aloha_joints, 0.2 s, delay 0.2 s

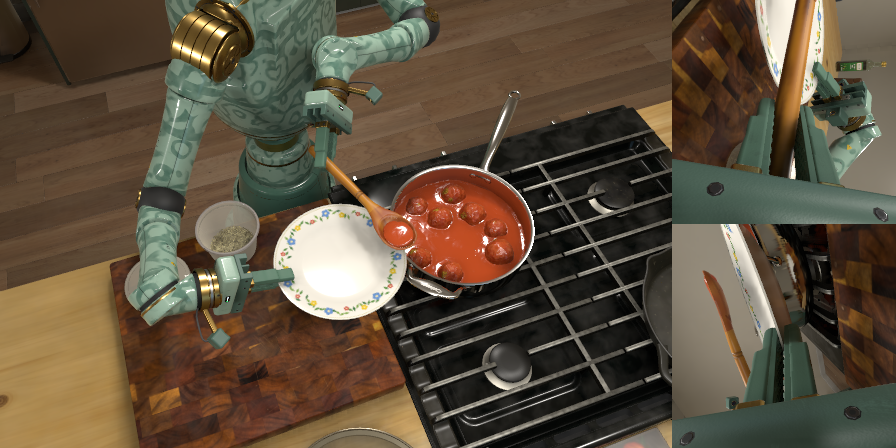R joints -6 36 58 96 149 -123 -110, 337 -503 159, 66 68 -31, -22 -22 -95, 3. L joints 64 -10 -82 109 38 -71 -48, 301 -284 201, 31 -86 -39, -25 -48 84, 17. Torso joints 380. Camera 629 -873 1032, -25 48 -84, 90 44 -1
[1.110, -0.170, -1.436, 1.905, 0.660, -1.233, -0.843, 0.15, -0.102, 0.629, 1.018, 1.677, 2.596, -2.150, -1.919, 0.03, 0.380]

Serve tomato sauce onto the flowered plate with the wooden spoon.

[1.281, -0.193, -1.489, 1.866, 0.899, -1.124, -1.069, 0.00, -0.100, 0.625, 1.021, 1.675, 2.603, -2.148, -1.922, 0.00, 0.380]
